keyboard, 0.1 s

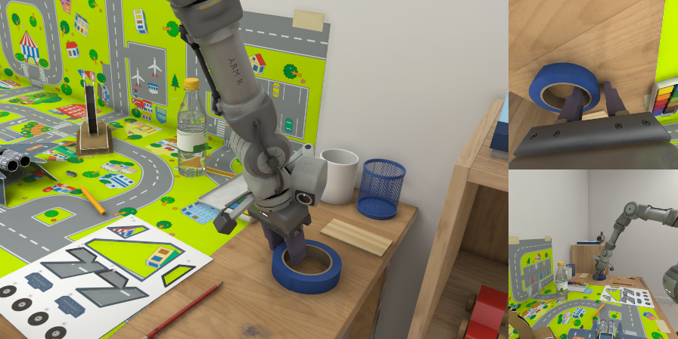R 81 463 646, 26 93 24, -68 0 73, 40. Camera 483, 2 44 90, 100 -6 0

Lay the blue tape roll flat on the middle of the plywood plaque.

> f1 s1 x40
